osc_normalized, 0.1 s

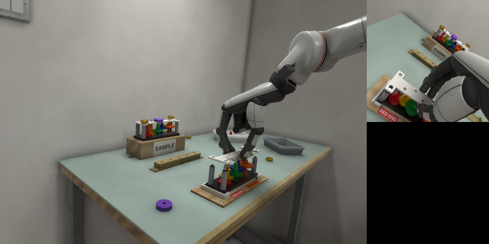R 462 275 902, 1 3 -100, 76 65 3, 22, tips 21 45 177, 33 89 178, 9 88 178, -15 61 79, -31 60 72. Base. Camera -83 515 1065, 97 -16 -17, -15 -99 7

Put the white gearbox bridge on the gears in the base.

[0.001, -0.001, -0.012, 0.000, 0.000, 0.000, 0.90, 0.000, 0.000, 0.000, 0.000, 0.000, 0.000, 0.000, 0.000, 0.000, 0.000, 0.000, 0.000, 0.000, 0.000, 0.000, 0.000, 0.000, 0.000]
